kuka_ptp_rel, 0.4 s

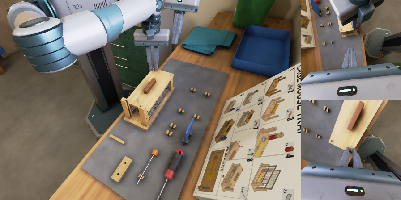R joints 98 6 -90 111 -83 88 -26, 444 84 921, 0 0 -100, -75 -66 0, 14. L joints 117 63 -101 137 -74 71 4, 438 215 995, 12 -32 -94, -93 -36 0, 0. Torso joints 618. Base. Camera 904 -269 1362, -55 38 -75, 63 78 -7

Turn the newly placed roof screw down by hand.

R: PTP_REL {A1 -1.93, A2 -0.15, A3 1.96, A4 -0.20, A5 -1.13, A6 2.58, A7 -48.92}
